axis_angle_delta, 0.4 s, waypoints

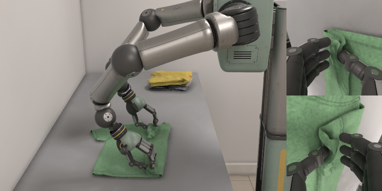R 398 -164 45, -58 0 -81, -79 -24 56, 18, tips 0 -18 145, 23 17 147, 0 17 147, -23 17 147. L 369 176 39, -64 -1 -77, 77 -3 -64, 13, tips 0 16 145, 23 -15 147, 0 -15 146, -23 -15 146. Base. Camera 196 1463 763, 13 -93 -33, -99 -13 -3

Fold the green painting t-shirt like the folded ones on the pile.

right position: 0.0 0.0 0.0; gripper: 3.2; thumb: 0.0 -0.7 0.0; index: 0.0 0.7 0.0; middle: 0.0 0.7 0.0; ring: 0.0 0.7 0.0
left position: 0.0 0.0 0.1; gripper: 3.1; thumb: 0.0 0.9 0.0; index: 0.0 -0.9 0.0; middle: 0.0 -0.9 0.0; ring: 0.0 -0.9 0.0
base: 0.0 0.0 0.0
